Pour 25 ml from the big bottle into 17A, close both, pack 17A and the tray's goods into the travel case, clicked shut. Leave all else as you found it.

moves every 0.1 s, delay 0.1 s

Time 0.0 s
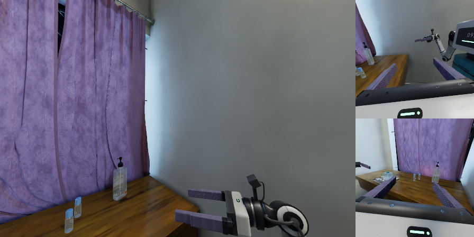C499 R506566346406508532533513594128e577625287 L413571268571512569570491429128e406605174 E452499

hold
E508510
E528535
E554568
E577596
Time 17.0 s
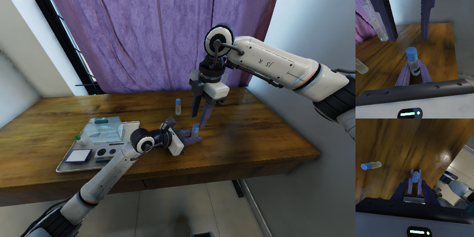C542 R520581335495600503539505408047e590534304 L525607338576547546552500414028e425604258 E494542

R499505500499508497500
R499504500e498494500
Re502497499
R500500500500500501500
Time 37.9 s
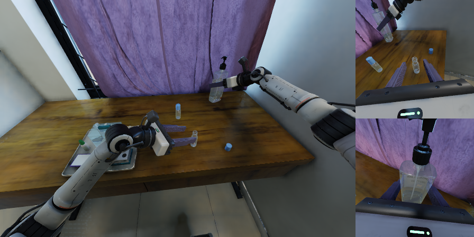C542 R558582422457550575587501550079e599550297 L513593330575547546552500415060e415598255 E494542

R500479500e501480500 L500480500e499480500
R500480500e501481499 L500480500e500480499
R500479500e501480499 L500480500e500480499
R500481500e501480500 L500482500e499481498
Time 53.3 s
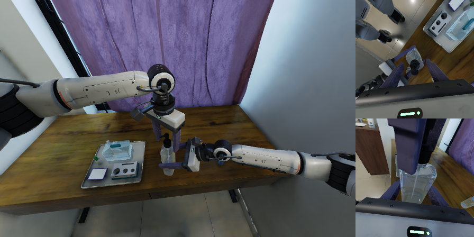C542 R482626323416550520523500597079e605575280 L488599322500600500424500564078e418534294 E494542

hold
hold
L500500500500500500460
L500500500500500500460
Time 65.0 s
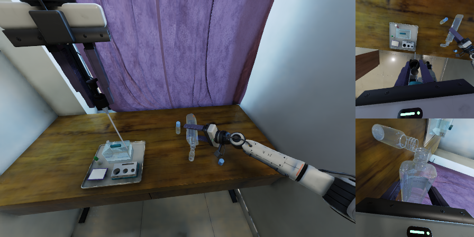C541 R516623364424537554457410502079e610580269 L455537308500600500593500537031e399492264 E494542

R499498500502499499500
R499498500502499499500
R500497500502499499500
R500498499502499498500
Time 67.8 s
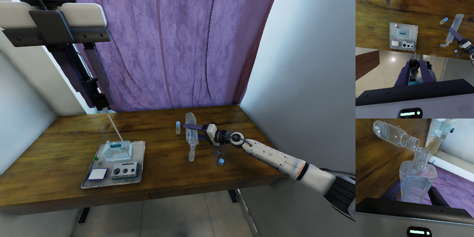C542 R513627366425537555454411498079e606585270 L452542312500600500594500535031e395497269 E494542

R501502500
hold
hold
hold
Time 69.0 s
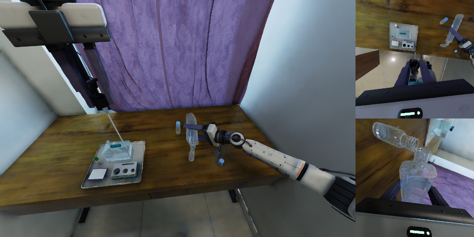C542 R513628366425537555456410500079e606585270 L452542312500600500594500535031e395497269 E494542

hold
hold
hold
hold
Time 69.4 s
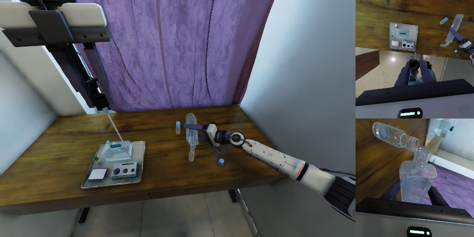C542 R513628366425537555456410500079e606585270 L452542312500600500594500535031e395497269 E494542

hold
R500499500
R499498500501499499500
R499498500502499499500
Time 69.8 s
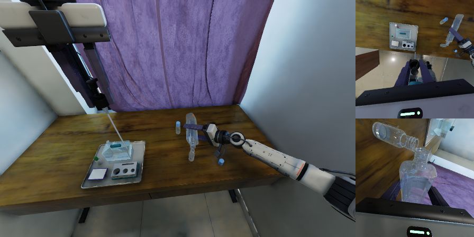C542 R513628366425537555455410500079e606585270 L452542312500600500594500535031e395497269 E494542

R499498499502499499500
R499498499502499499500
R499498500502499499500
R499498500502499499500
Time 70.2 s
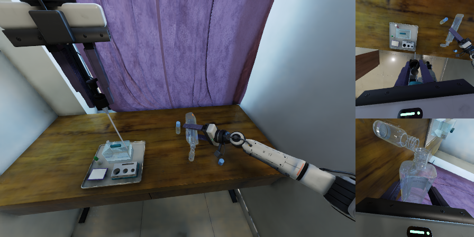C542 R513627366425537555454411496079e606585270 L452542312500600500594500535031e395497269 E494542

R499498499501499498500
R499497499501499498500
R500498500502499499500
R500498500502499499500
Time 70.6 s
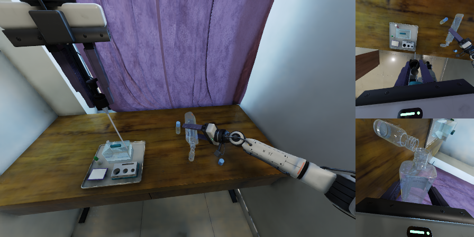C542 R512626366425537555452413494079e607584271 L452542312500600500594500535031e395497269 E494542

R499498500502499499500
R499498500
hold
hold
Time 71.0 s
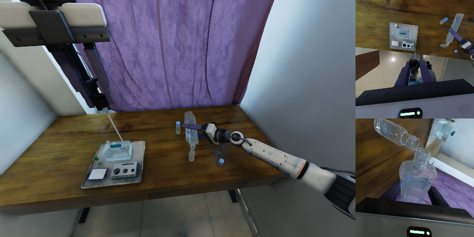C541 R514620363424537553451413490079e610578270 L455537308500600500593500537031e399492264 E494542

hold
R500499500501500499500
hold
hold
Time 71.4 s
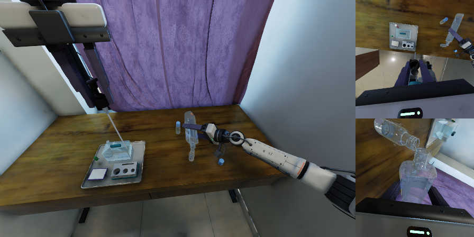C542 R512626366425537555450414491079e607583271 L452542312500600500594500535031e395497269 E494542

hold
hold
hold
hold
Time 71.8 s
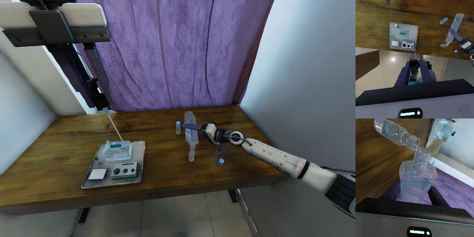C542 R512626366425537555450414491079e607583271 L452542312500600500594500535031e395497269 E494542

R500499499
hold
hold
R501501501499501501500
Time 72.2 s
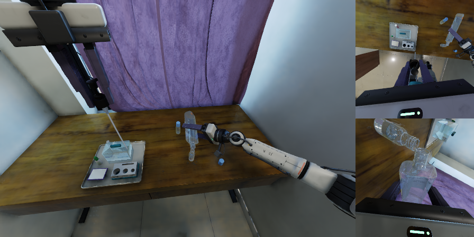C542 R512626366425537555450414491079e607583271 L452542312500600500594500535031e395497269 E494542

R502503501497502502500
R502504500496502503500
R502503500496502503500
R501502500497501502500
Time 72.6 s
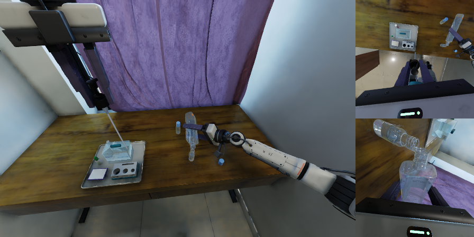C542 R513627366425537555453412496079e607584270 L452542312500600500594500535031e395497269 E494542

R501502500
hold
hold
hold
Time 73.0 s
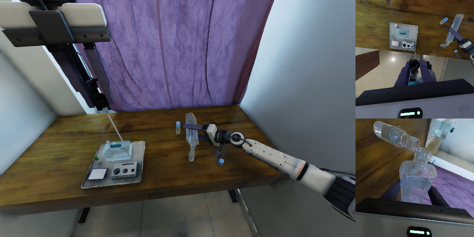C542 R513628366425537555454411498079e606585270 L452542312500600500594500535031e395497269 E494542

hold
R500499500
hold
hold
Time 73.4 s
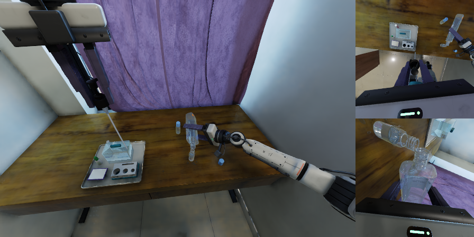C542 R513628366425537555454411498079e606585270 L452542312500600500594500535031e395497269 E494542

hold
hold
hold
hold
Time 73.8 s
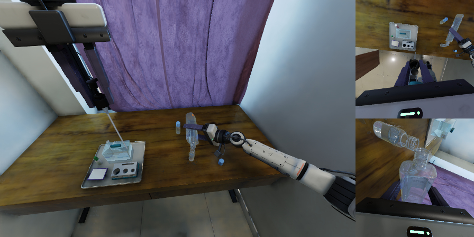C542 R513628366425537555454411498079e606585270 L452542312500600500594500535031e395497269 E494542

hold
hold
hold
hold
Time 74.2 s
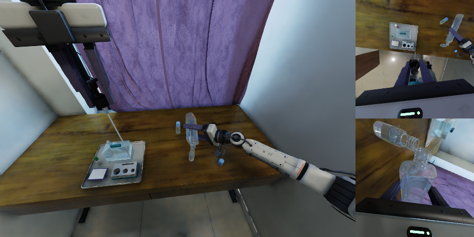C542 R513628366425537555454411498079e606585270 L452542312500600500594500535031e395497269 E494542

hold
R500500500499501501500
R501499500498501502500
R501497500497501502500
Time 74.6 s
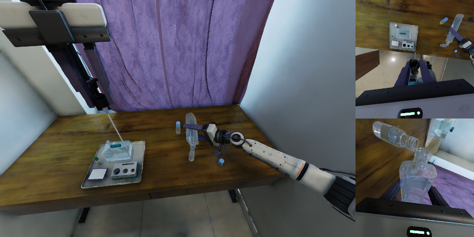C542 R513628366425537555455411499079e606585270 L452542312500600500594500535031e395497269 E494542

R502494500496502503500
R503489500495503504500
R502485499493503505500
R499483496491503506500e510481507
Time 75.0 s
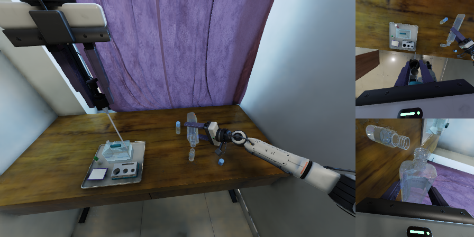C541 R516619364424537554460409507079e612577269 L456537308500600500593500537031e399492264 E494542

R494484490488503507500e510479508
R489488484484503509500e508482507
R484493479480504511500e505486506
R482496476478504512500e503487506
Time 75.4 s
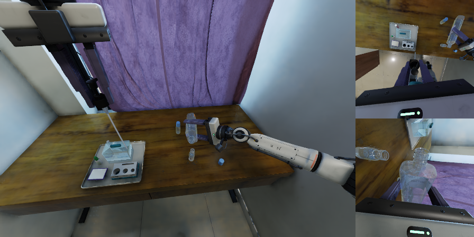C542 R511619361423539551473408529079e612574273 L452542312500600500594500535031e395497269 E494542

R481497475478504511500e501488507
R480498475477505510500
R480499475476505510500
R481500474476505510500
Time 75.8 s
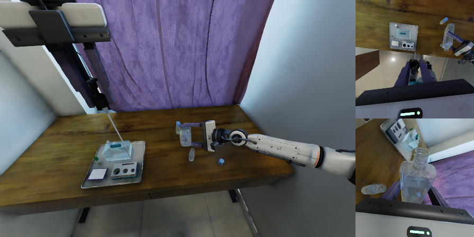C542 R502618350420542542491422561079e613568277 L452542312500600500594500535031e395497269 E494542

R480501473476505509500
R480501474476506508500
R480502474475506507500
R481502474475506506500
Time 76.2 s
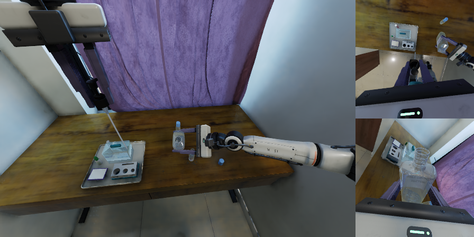C542 R493618338417545532506450586079e611566280 L452542312500600500594500535031e395497269 E494542

R481503475475506506500 L501500500
R482504476477507505500 L504500501
R484505478479506504500 L510499503
R488507484484505503500 L519498506
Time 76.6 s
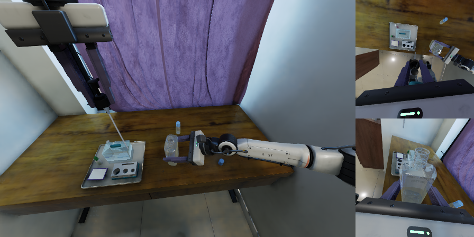C541 R488614324415549522516485598079e612563281 L457537308500600500593500537031e399491264 E494542

R493511490490503501500 L528498508
R496512494495502501500 L535498510
R499511497 L539497511
R500507500499500500500 L540497511
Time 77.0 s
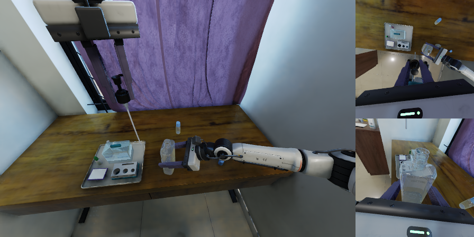C541 R485619320415550518521499598079e609567281 L470536312499600500593501537031e409489270 E494542

R501504500 L539497511
L536498510
R500500500 L531498509e530496505
L521498506
